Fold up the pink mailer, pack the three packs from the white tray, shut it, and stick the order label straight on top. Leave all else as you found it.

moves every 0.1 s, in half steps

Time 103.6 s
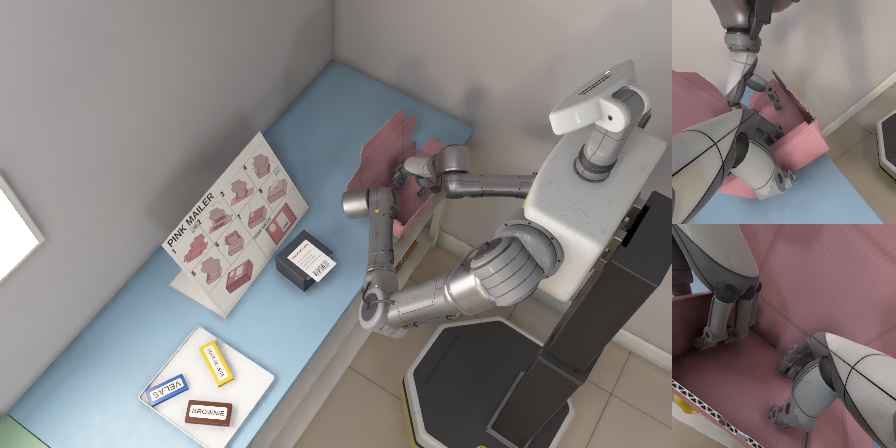C558 R560930549499600500417499555049t513518634i525583635m506583635r489584631e668877518 L540929520500600499437499422018t516467633i530433635m507432634r490432631e534865418

Lm500497500
Lm500499500
Rt500500501 Lt499505502i496500500m500498502r499498501
Ri499502501m501502501 Lt499501501i494502500m500498501r499501501
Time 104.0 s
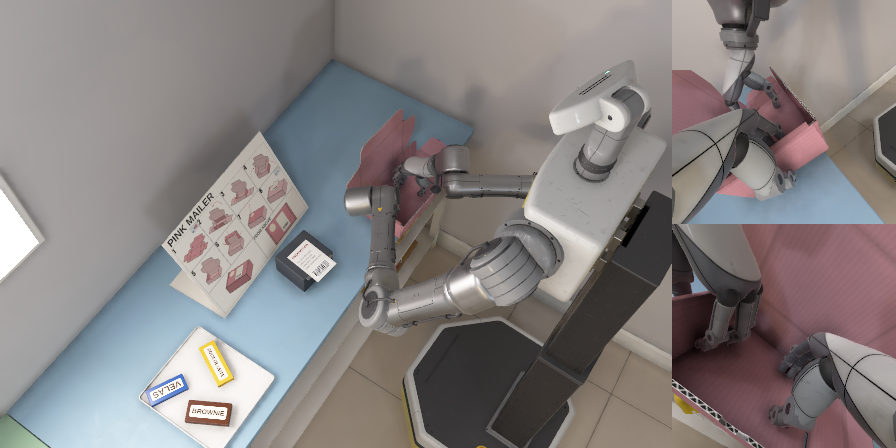C558 R560930549499600500417499555049t513518634i525584635m506584635r489584631e668877518 L539929520498600498437497422022t516468633i530430635m507429634r490430631e534865418

Lt500495500i495505499m499500500r499504500
Lt500500501i498499500m499500500r499499500
L499500498i499498500m500500501
hold
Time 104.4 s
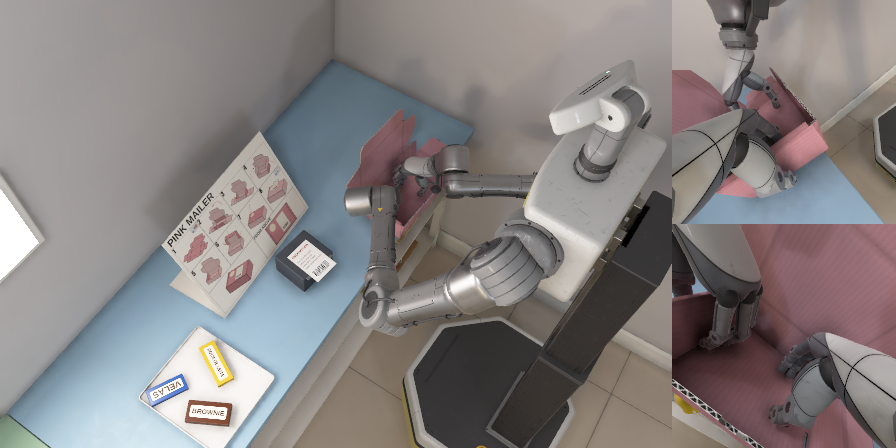C558 R560930549499600500417499555049t513518634i525583636m507584635r489584631e668877518 L539929520498600498437497422024t515469634i525429635m506428635r488429631e534865418

Rt500499500 Li499499500
Rm500501501
Ri500502500 Lt500497500r500502500
L504500502t501494500r500505500
Rm499501500 L507502503i501500500r500505500
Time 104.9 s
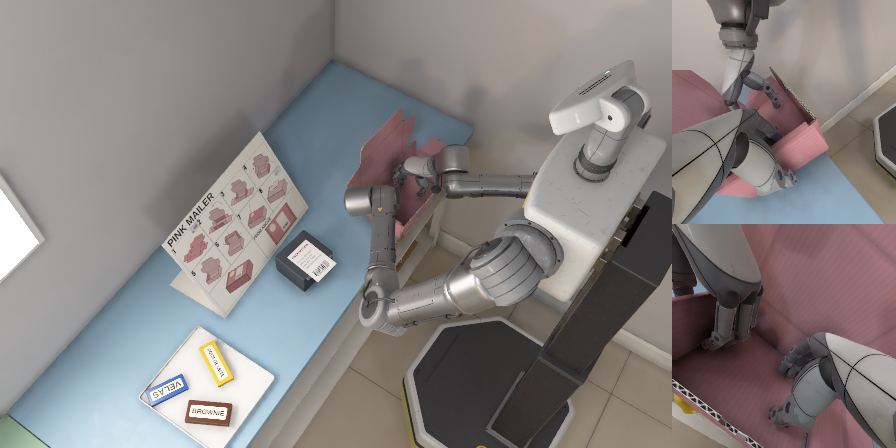C558 R560930549499600500417499555049t513518634i525583636m507584635r489584631e668877518 L540929520498600498437497422023t516467635i524428635m507428636r488431632e534865418

Lt500497500r501500500
L502500496t502483495i500508498m500505498r500503499
L499500496502500496500t504467486i498517494m500510496r500505498
L498498497506500494500t506457477i497523491m499513494r500507498
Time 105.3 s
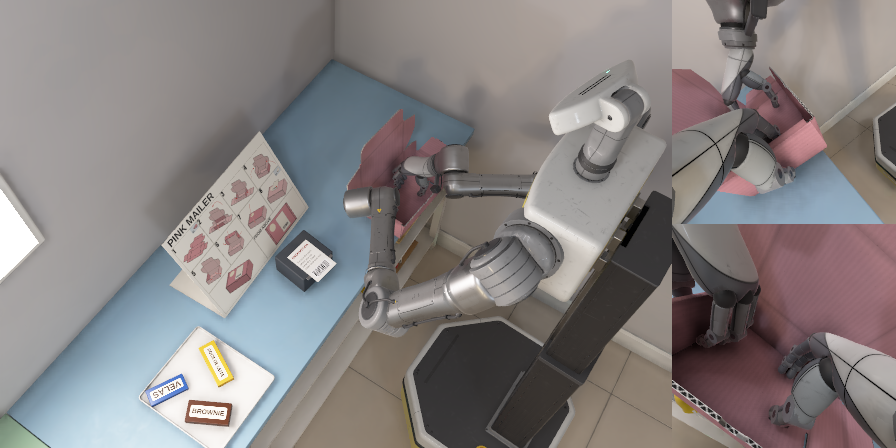C558 R560930549499600500417499555050t513517634i525583635m506584635r489584631e668877518 L539930519499600498437498422007t517459633i524436633m507435633r488435630e534865418

Ri500503500 L502496499510500493500t505461479i498518493m499509496r500505498
L502492503512498492500t503467482i498516493m500508497r500504499
Rm501501501 L504490502512500490500t503468483i498517494
L504492502512500490500t503468482i498517493
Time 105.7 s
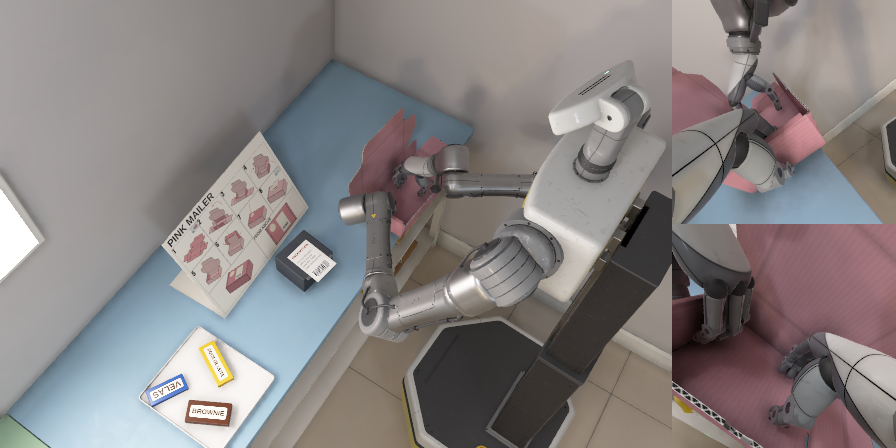C558 R560929549500600500417500555050t513517634i525583635m506584635r489584631e668877519 L539930519505600506437507422003t518457632i523437633m507437633r488436630e534865415

Rm501500501 L501492502512500490500t503467482m499508497r500504499
L501492502513498491500t502467482
Rt500501500 L501492502513500491500t502468482r500505498
L503492501512500490500t502468483
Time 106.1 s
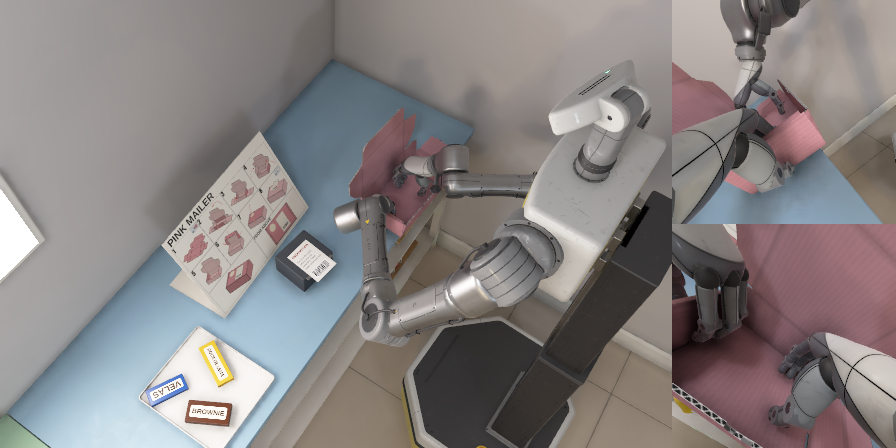C558 R560929549500600501417499555050t513517634i525584635m506584635r489584631e668877518 L539930519511598514438517423003t518456632i524437634m506436634r488436631e534866412

L501492502511500491500t502468483r500506498
L501492502509500492500t501468483m500509496
L502492503507498496500t501469483
Lt501469483m500509495r501507497
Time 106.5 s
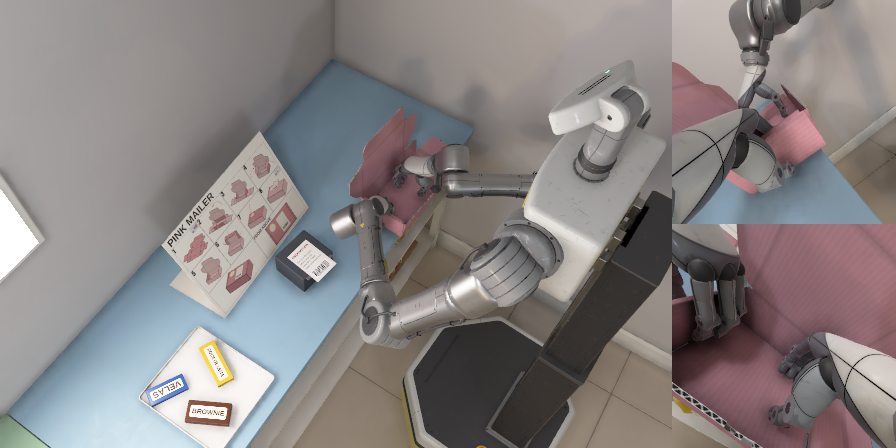C558 R560929549500600501417499555050t513517634i525584635m506584635r489584631e668877518 L539929519514597518439523424003t518456632i524437634m506436634r488436631e534866411

Lt500469483
Rt500502500 Lt500469483
R502504496 Lt500469484
R504472495498500501500 Lt500469484
R506434494498500504500 Lt499470484
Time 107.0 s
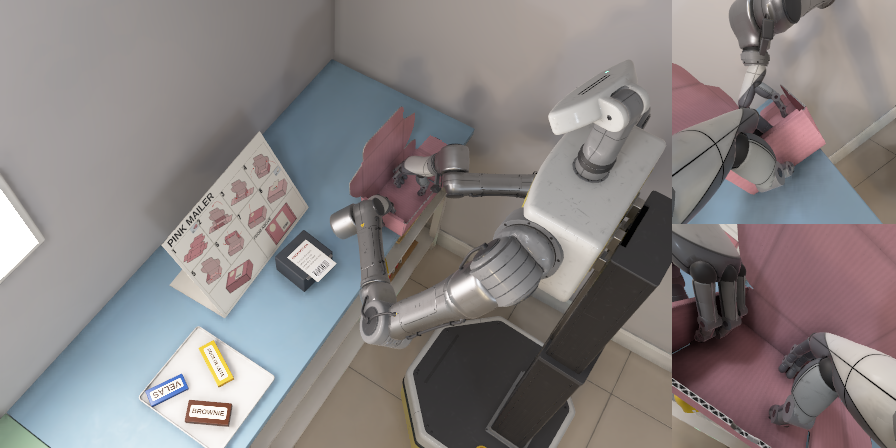C558 R560928549499600500417499555050t513519634i525586635m507584636r489584631e669877518 L539929519515597518439523424003t518455631i524435634m507436634r489437631e535866410

R507406496499502506500i500499500m500500499 L500496500502500499500t499471485i498519492
R505404490499502506500t500499500i500498500m500499499e503496515 L501498494t498472485i498520491
R496416464500502507500 L495498482t498472485m499510495
R486432435500504507500 L488498467500498500500t498472486i499521491
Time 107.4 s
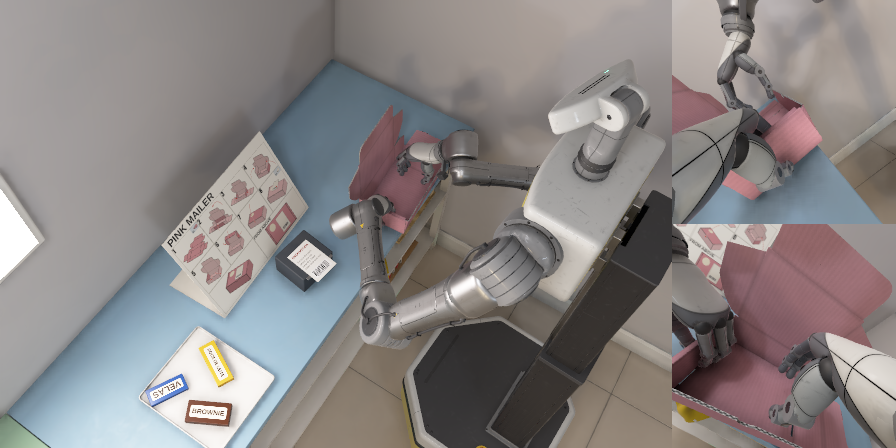C558 R561910546494600499418496556049t513518634i525584635m507584635r489584631e670877519 L539929518515597519439524424003t518455631i523435634m506436633r489438630e534866409

R477454410499506510500 L483498459t498473486
R472474394500508512500e479514430 L482498457500498500500t497473486
R470484388500508512500e482508457 L482498457500498500500t497472486i497519492
R468486389500508512500e480502494 L483498459500496500500t497472486r500506497
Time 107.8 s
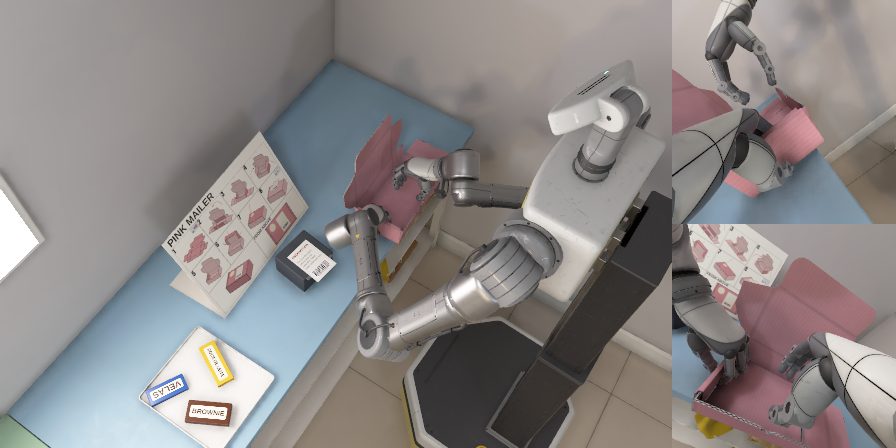C558 R555903526487599500421489561049t513518634i525584635m507584635r489584631e667880507 L535928510514597518441523423003t518455631i525435634m506436633r489438630e533866401

R468488389500506512500e472500516 L484500460t497473486
R470492391499506513500e464500518 L485500462498498501500t496473486
R471502390499508513500e457502511 L484500460498498501500t496473486i498520491
R474514390500508512500e461504477 L484498460t496473487
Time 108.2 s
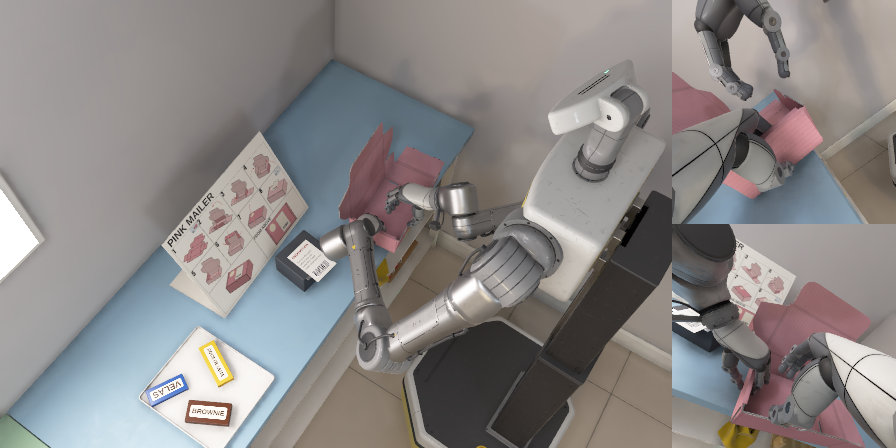C558 R548901503478597502426482565049t513518634i525584635m507584635r489584631e660880509 L531929501513597518442522422003t518455631i525435634m506437633r489438630e532865394

R475526392500508512500e470506443 L484498460500498500500t496473487
R475532392500510512500e474504427 L484498460t495473487i497519492
R476536394502510513500e472502425 L484498458500498500500t496473486
R476534401502510513500e472498432 L484498460500498500500t496473486
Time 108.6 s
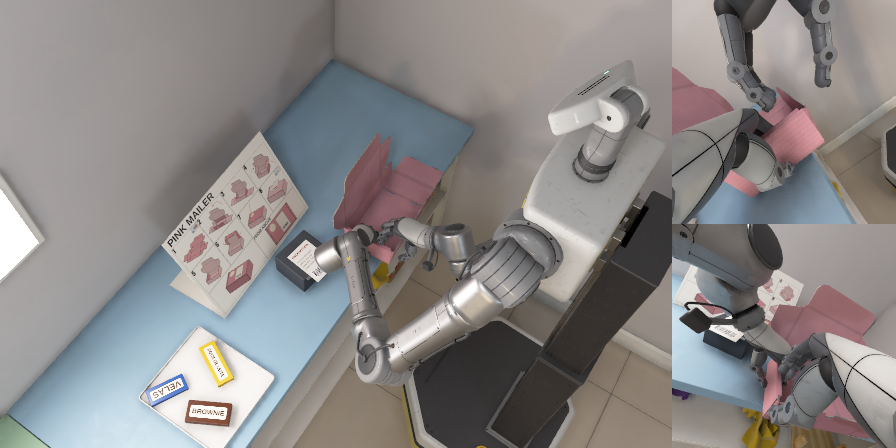C558 R542907481470595505433475570049t513518634i525584635m507584635r489584631e654881495 L527929493513598518443522421003t518455632i526436634m506437633r489437630e532864386

R486522438 L485498462498496501500t496473486
L485498462t496473486
L485498462t496473486m500510494
L484498465500498500500t496473486e504496473
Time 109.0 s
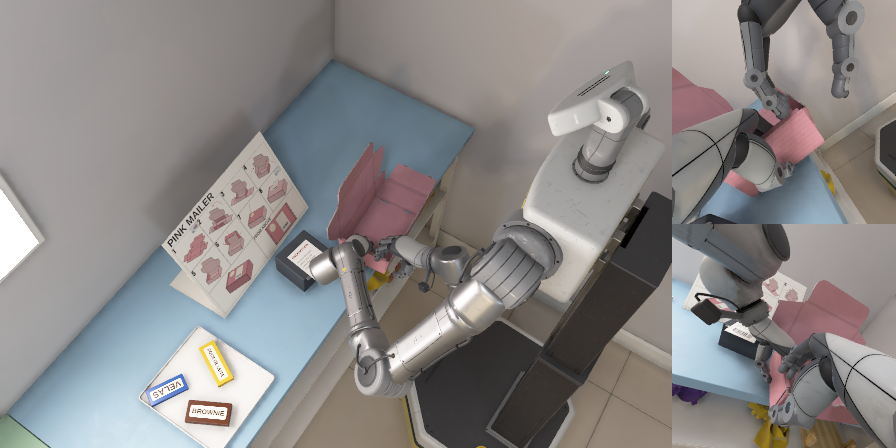C558 R540910473467594507436472572049t513518634i525584635m507583635r489584631e652880490 L523929485512598517444521420003t518455632i526436634m506437633r489437630e531862380

R503498501 L492500477500498500500t496473486r500507497e505500482
Lt496473486
Lt496473487
Lt496473487
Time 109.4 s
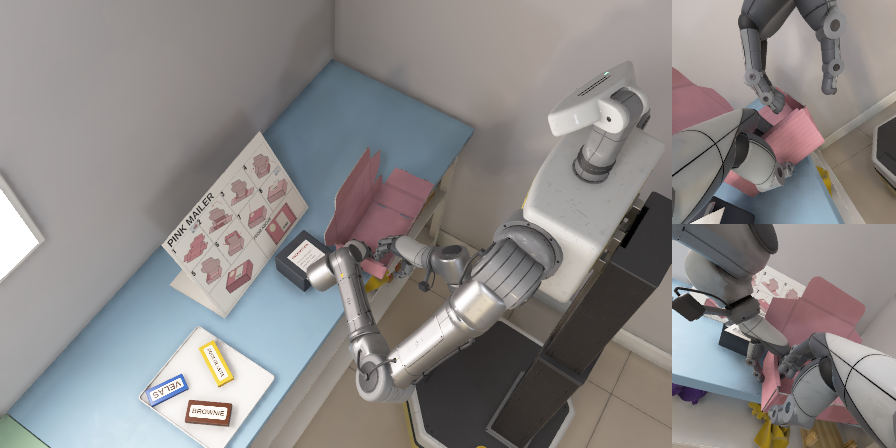C558 R540910473467594506436473572049t513518634i525584635m507583635r489584631e652881490 L522929482512598517445521419003t518456632i526436634m506437633r489438630e532862377

Lt496473487
Lt496473486
L503496501t496473486
R504500502 L504496502t496473486
Lt496473486
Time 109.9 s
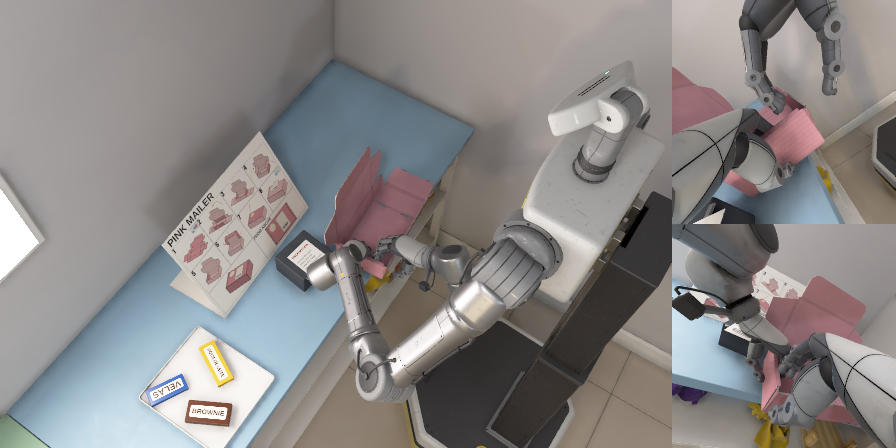C558 R540911473467594506436473571049t513518634i525584635m507583635r489584631e652881490 L522929482512598517445521419003t518456632i526436634m506437633r489438630e532862377

Lt496473487
Lt496473487
Lt496473487r500507496
R501498497500502500500 L502498499501502502500t496473487
R497498495500508500500e483498496 L500498500501506502500t496472486
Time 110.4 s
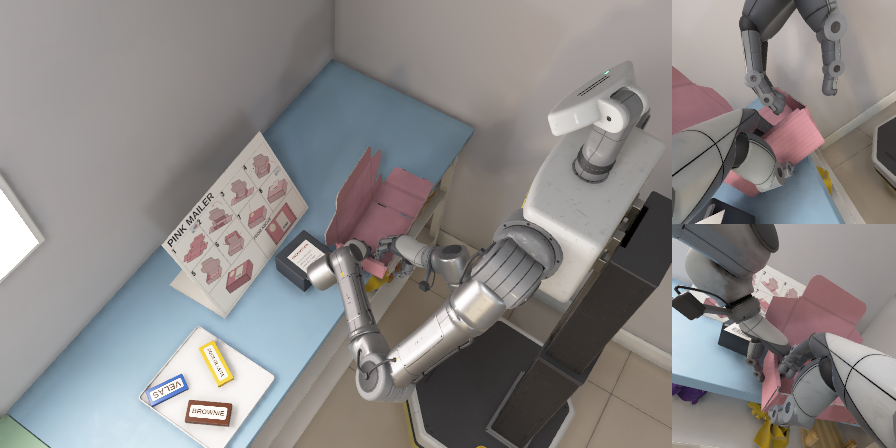C558 R540911473467594506436473572049t513518634i525584635m507583635r489584631e652881490 L522929482512598517445521419003t518456632i526436634m506437633r489438629e532862378

R496498493500512500500e476498499 L500498500502508499500t496472486r500506497
R494498494500512500500e473498499 L499498503502508499500t496472486
R496498498500508500500e480498499 L501498502500508500500t496472486
R499498498500504500500 L501496502500508500500t496472486
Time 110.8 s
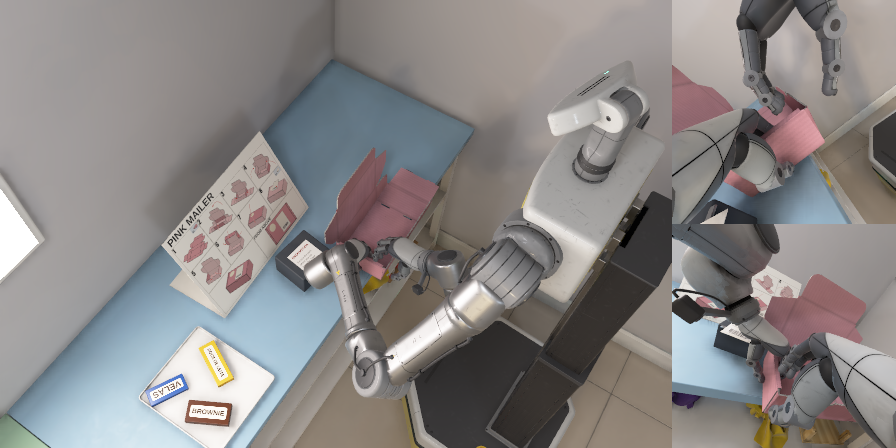C558 R538910472467594509442473576049t513518634i525584635m507583635r489584631e647880489 L522929482513598517440521423003t518456632i526436634m506437633r489438629e530861379

L500496500500506500500t496472487
L500496500500504500500t496472486
L502498499t496472486
Lt496472486
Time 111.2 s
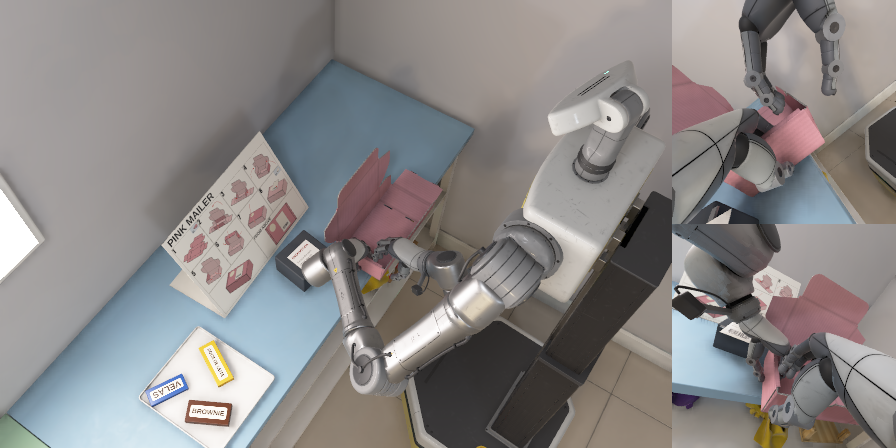C558 R538910472468594509442473577049t513518634i525584635m507583635r489584631e647880489 L522928482513598516438521425003t518456632i526436634m506437633r489438629e529860380

Lt496472486
Lt496472486
R504498502 L504498502t496472486 B500501499
R505498504 L505498504t496472486 B500503498
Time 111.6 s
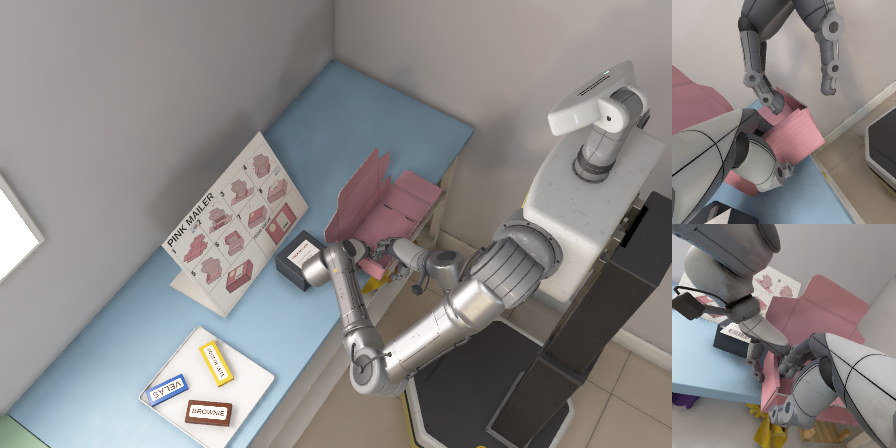C558 R538910472468594509442473577049t513518634i525584635m507583635r489584631e647880489 L522929482513598516438521425003t518456632i526436634m506437633r489438629e529860380

R508500505 L505498504500498500500t496472486 B499505497
R508500505500498500500 L505498504t496472486 B499506496
R508498505 L508498505t496472486 B499507495
R507498507501498502500 L509496506500498500500t496472486 B499508495
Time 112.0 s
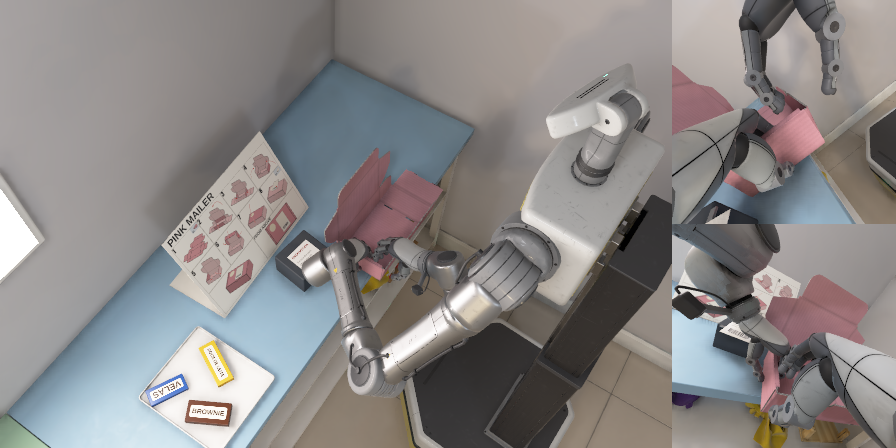C558 R539910472468594509442473577049t513518634i525584635m507583635r489584631e647880488 L522929482513598516437521425003t518456632i526436634m506437633r489438629e527861380

R509500511501498502500 L510498508502496499500t496472486 B499510494
R511498510500496500500 L510498508t496472486 B499511493
R511498510 L510498508501496502500t496472486 B499513492
R510498512500496500500 L509496511501496502500t496472486 B499513491
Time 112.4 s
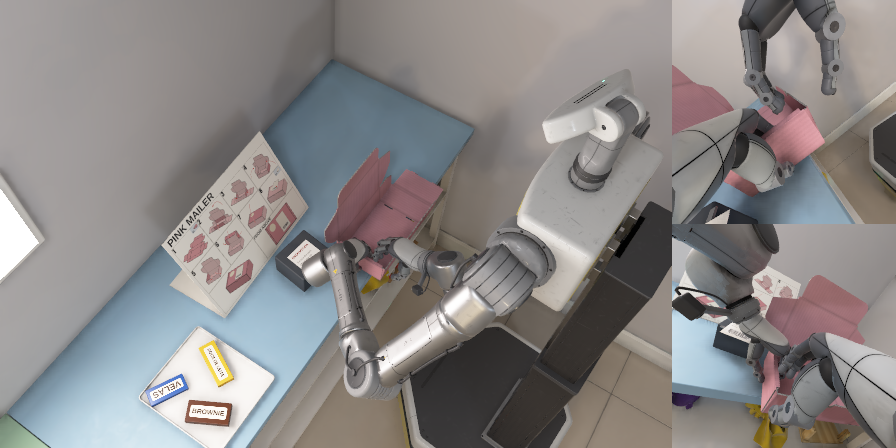C558 R538910472467594509442472577049t513518634i525584635m507583635r489584631e648880486 L522929482513598516438521425003t518456632i526436634m506437633r489438629e525862378

R513500513 L511498510500496500500t496472486 B499514490
R514500515500496500500 L512498511500496500500t496472486 B498515490
R514498515498496501500 L512498511500496500500t496472486 B498516490
R513498513500496500500 L512496511503496501500t496472486 B498516489
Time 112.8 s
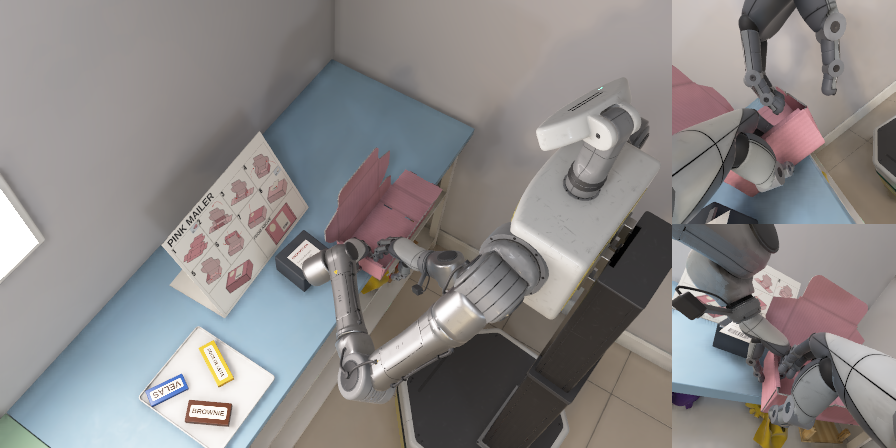C558 R539910472467594509442473577049t513518634i525584635m507583635r489584631e650881483 L522929482513598516438521424003t518456632i526436634m506437633r489438629e522863377

R514498515500496500500 L512496511503496501500t496472486 B499517489
R514498517500496500500e513500527 L513498513500496500500t496472486 B498518489
R514500517500496500500 L513500513500496500500t496472486 B498518489
R514498515501496502500 L512498511500494500500t496472486 B498517488
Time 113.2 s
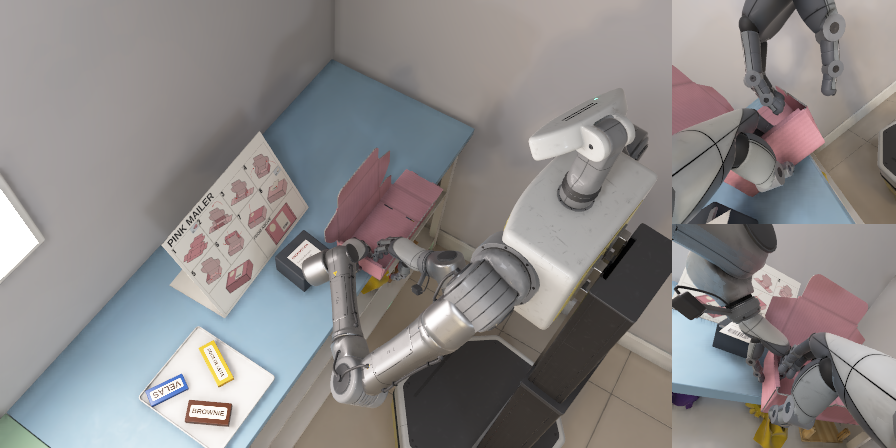C558 R538911472468594509442473577049t513518634i525584635m507583635r489584631e650881481 L522929482514598516438521425003t518456632i526436634m506437633r489438629e518864376

R516498513501494502500 L512496511t496472486 B499517488
R514498515 L513498513501496502500t496472486 B498517489
R513500516500496500500 L513498513503496501500t496472486 B498517489
R513500513500496500500 L514498510502494499500t496472486 B498516489
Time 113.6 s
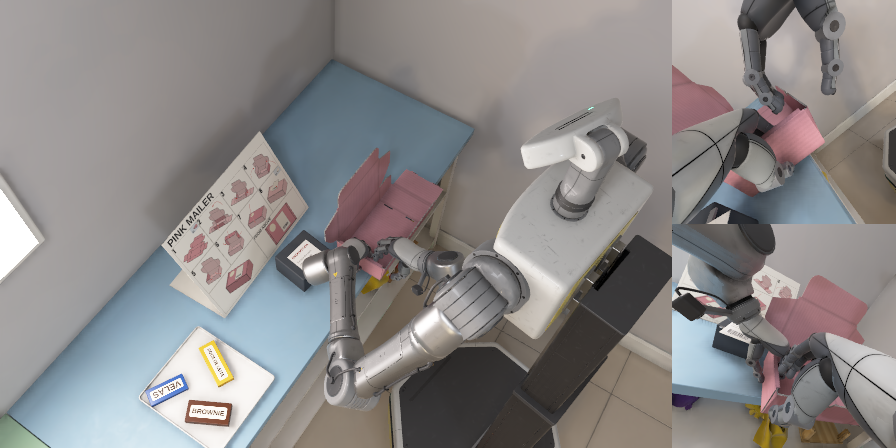C558 R538910472467594509442472577049t513518634i525584635m507583635r489584631e652880478 L522929483513598516438521425003t518456632i526436634m506437633r489438629e514866374

R513498513500496500500 L511496510t496472486 B499516489
R514498515500496500500 L511498510500496500500t496472486 B499515490
R512498514500496500500 L509498511t496472486 B499514491
R512500511500496500500 L511498510501496502500t496472486 B498513492
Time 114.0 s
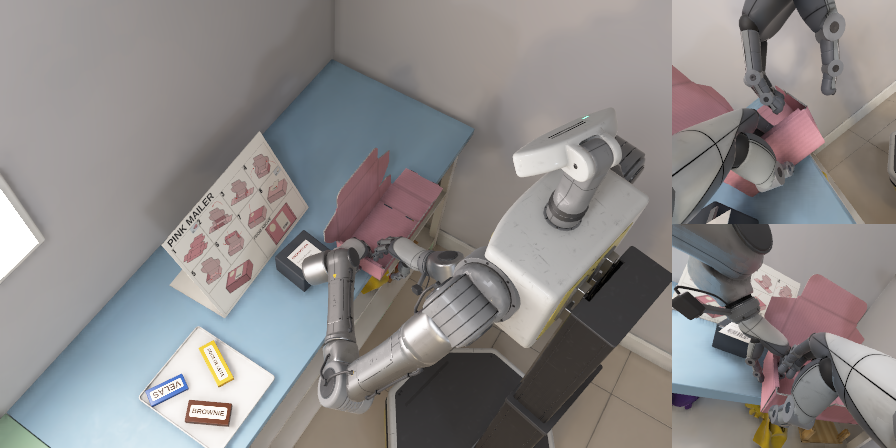C558 R538911472467594509442472577049t513518634i525584635m507583635r489584631e653880475 L522929483514598516438521425003t518456632i526436634m506437633r489438629e510867374

R511498510 L511496510t496472486 B498512492
R510498508500498500500 L510498505502496499500t496472486 B499511492
R510498508500498500500 L509498506t496472486 B499510493
R508500509500498500500 L506498506500498500500t496472486 B499509495
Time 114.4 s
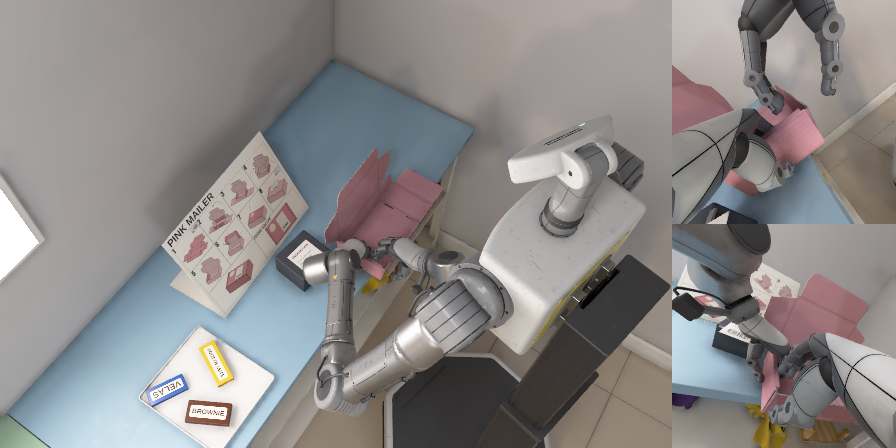C558 R539910472468594509442472577049t513518634i525584635m507583635r489584631e654879473 L522929482514598516438521425003t518456632i526436634m506437633r489438629e508868373

R506500506 L504498507t496472486 B499507496
R505498504500498500500e503498515 L505498504t496472486 B500506496
R507498503 L507498503t496472486 B500504497
L506498501500498500500t496472486 B500503498
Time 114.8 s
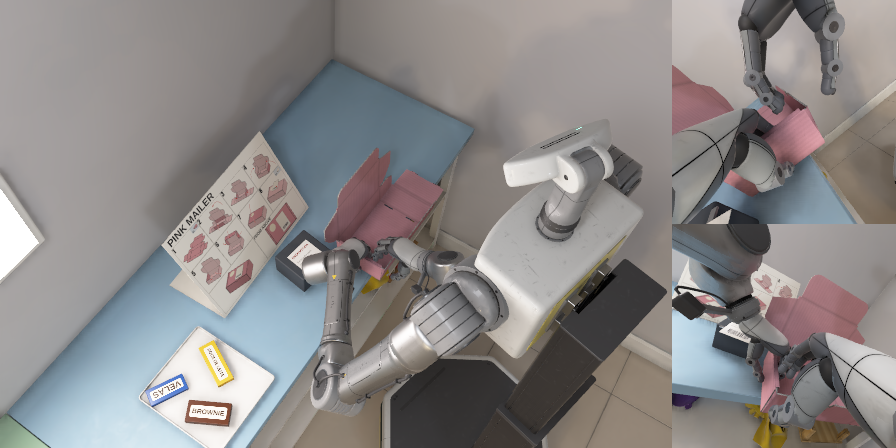C558 R538910472468594509442473577049t513518634i525584635m507583635r489584631e654879473 L522929482514598516437521425003t518456632i526436634m506437633r489438629e507868373

Lt496472486
L503496501t496472486
Lt496472486i496519491
Lt496472486
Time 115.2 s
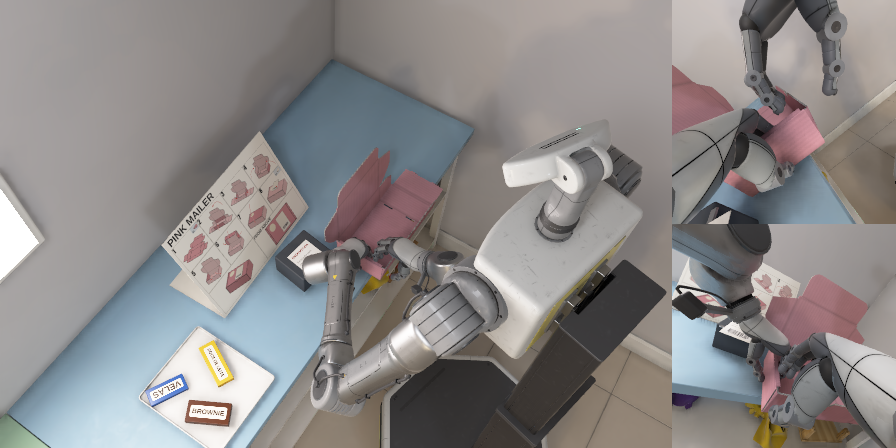C558 R538910472468594509442473577049t513518634i525584635m507583635r489584631e654879472 L522929483513598516438521425003t518456632i525436634m506437633r489438629e507868373

L502498499t496472486
Lt496472486i498520491
Lt496472486
Lt496472486
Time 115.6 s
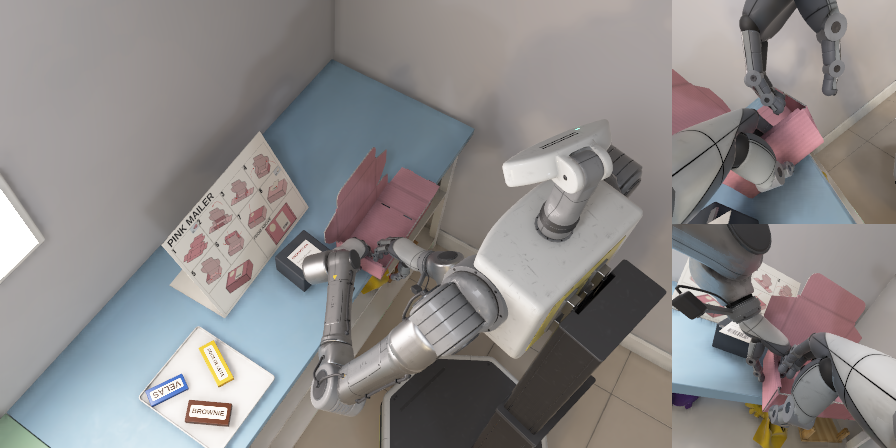C558 R538911472468594509442473577049t513518634i525584635m507583635r489584631e654879472 L522929483513598516438521425003t518456632i525436634m506437633r489438629e507868373

Lt496472486
Lt496472486
Lt496472486
R503502501500498500500 Lt496472486m500509495
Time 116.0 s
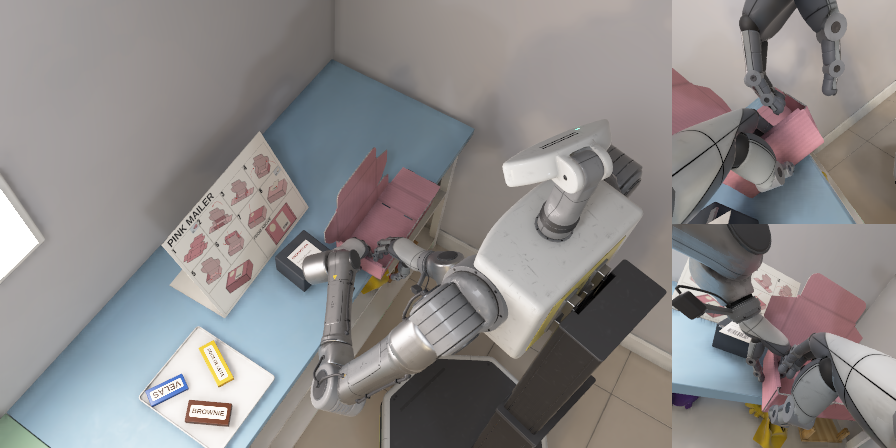C558 R538911472468594509442473577049t513518634i525584635m507583635r489584631e654879472 L522929483513598516438521425003t518456632i525436634m506437633r489438629e507868373

R503510505500492500500 Lt496472486
R507516510500486500500 Lt496472486
R508518512499484503500 Lt496472486i497519491
R505516508499488503500 Lt496472486
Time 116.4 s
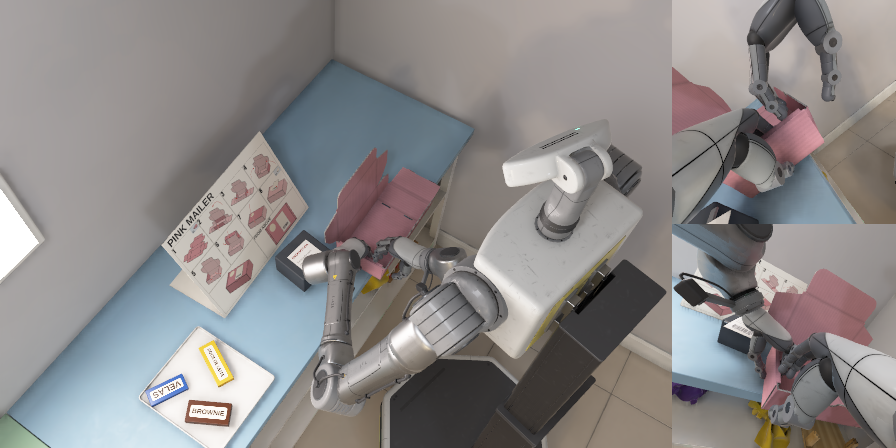C558 R539914474466594506436472571049t513518634i525584635m507583635r489584631e656878477 L522929483513598516438521425003t518456632i524436634m507437633r489438629e507868373

R502514503 Lt496472486m499509496
R503514501 Lt496472486i498520491
R502516499499500498500 Lt496472486
R502518499 Lt497470485i499522490m499511495r500504498
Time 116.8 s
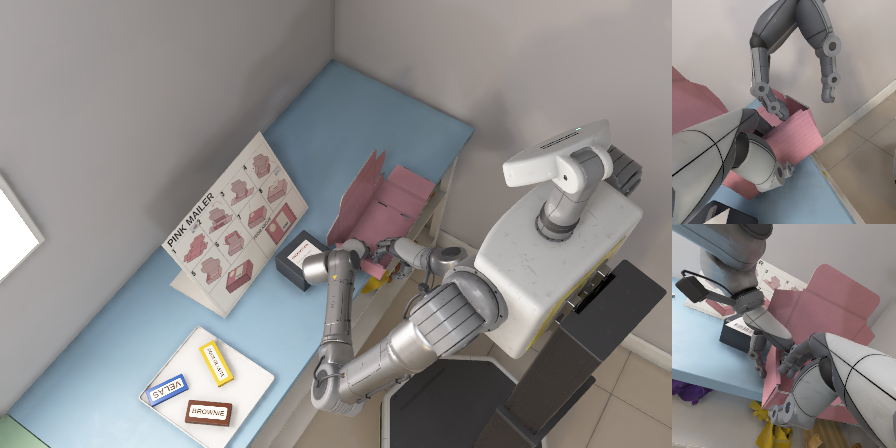C558 R539915474465594506435471570049t513518634i525583635m507583635r489584631e658877479 L521929482513598516438520425003t518456632i522436634m507438633r489439628e507868373

R502524499i500502501 Lt496469485i499523490
R501526502 Lt497469485i498522490
Lt497468484i497521491
Lt497467483i498522489m500511494
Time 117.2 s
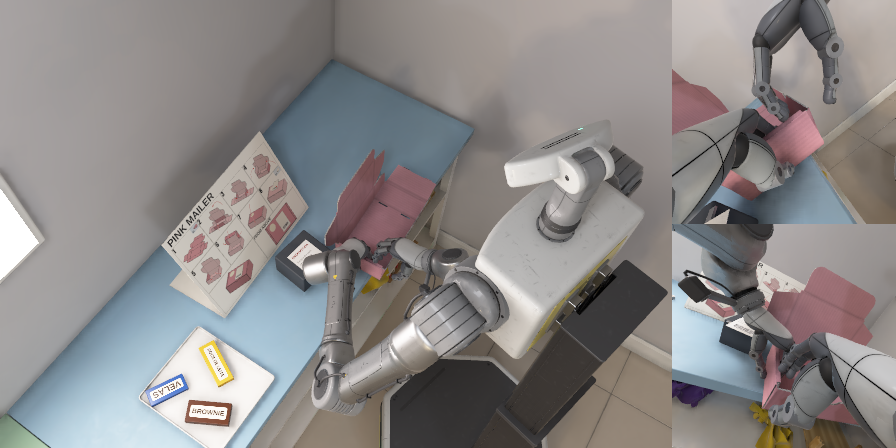C558 R539916474463593507435469570050t513518634i526585635m507583635r489584631e658877478 L521929483513598516438520424003t517457633i527437634m506438633r489440628e507868373

Lt497467483i496521490
Lt497467483
Ri499498501 Lt497481492i498512495m500506497r500502499
Lt500498500i502501500m500501500r500501500
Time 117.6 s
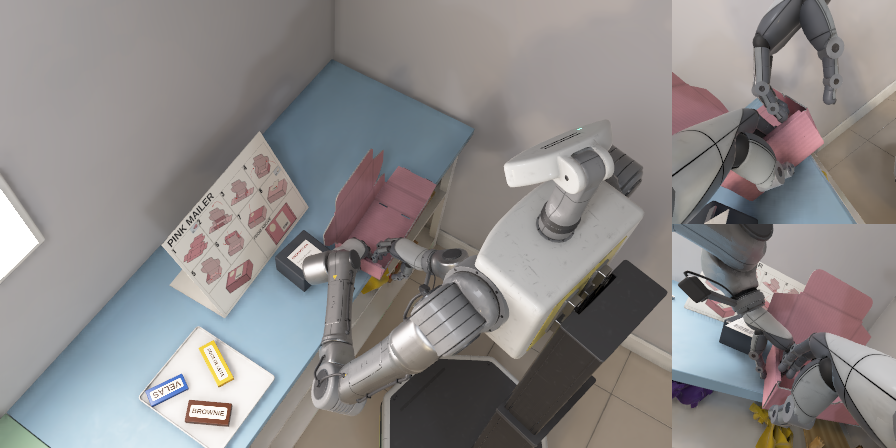C558 R539916474463593507435469570051t513518634i526586635m507583635r489584631e658877478 L522929483513598516438520424004t517458633i525436634m507438633r489440628e507868373

Ri498497501 Lt500501500i501500500m500499500r500499500
Ri498495501 Li501499500
Ri498493501 Lt500499499m500499500r500498500
Ri498491500 Lt500500499i500499499m500499499
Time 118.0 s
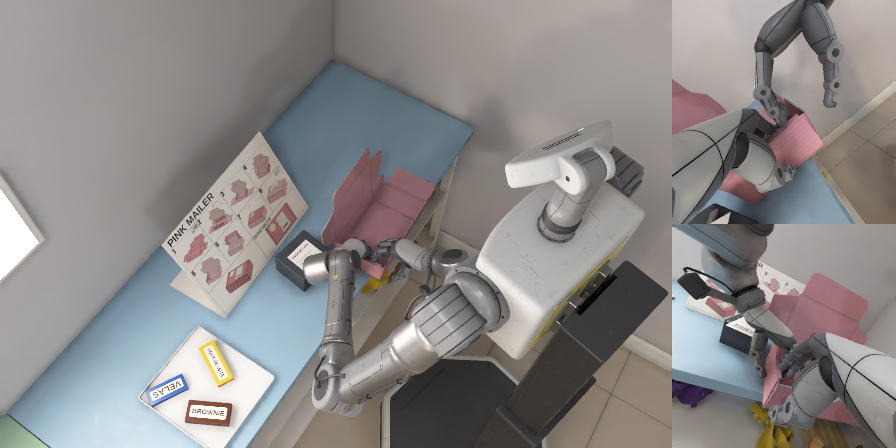C558 R539916474463593507435469570052t513518634i526589636m507583635r489584631e658877478 L522928482513598516438521425009t517460633i527434635m507436634r489438628e507868373

Ri498490500 Lt500502499i500498499m499497499r500497500
Ri498489500 Li500498499m499497499
Ri498489500 Lm500498500r500499500
Ri498488499 Li500499500m500500501r500501500
Ri498487499 Lt499504501i499500501r500499501
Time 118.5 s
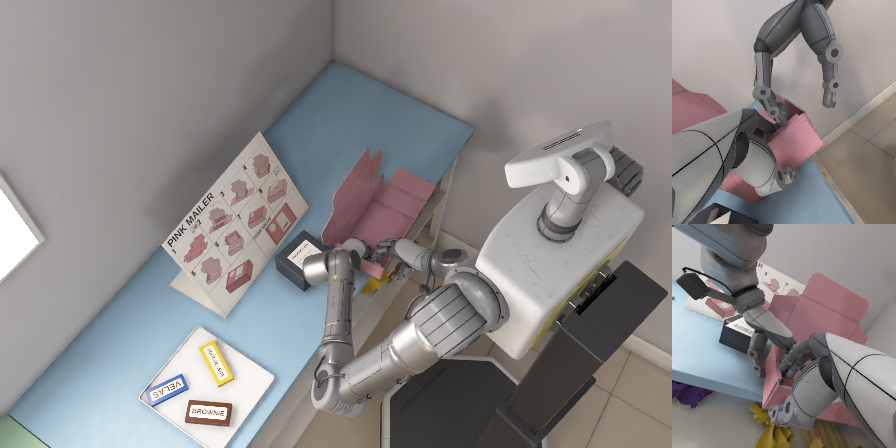C558 R539916474463593507435469570051t513518634i525588636m507583635r489584631e658877478 L522928482513598516438521425013t517462632i527431634m506434633r489436628e507868373

Lm500499502r500497502
Ri498486499 Lt499504501i498501501r500496502
Lt499503501i499500501m500498501r500497502
Ri497485498 Lr500498501
Ri497484498 L500500500
